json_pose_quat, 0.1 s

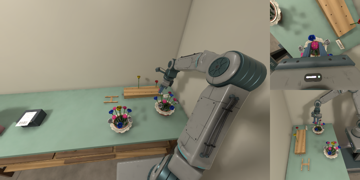R 568 -105 212, 11 21 -97, 87 -50 -1, 26. Base. Camera 7 142 736, 74 -7 -67, -10 -100 0
{"arm": {"position": [0.568, -0.105, 0.212], "rotation": [0.066, -0.860, -0.497, -0.100], "gripper": 0.026}, "base": [0.000, 0.000, 0.000]}

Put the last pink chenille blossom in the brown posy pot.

{"arm": {"position": [0.568, -0.106, 0.209], "rotation": [0.063, -0.860, -0.497, -0.101], "gripper": 0.020}}
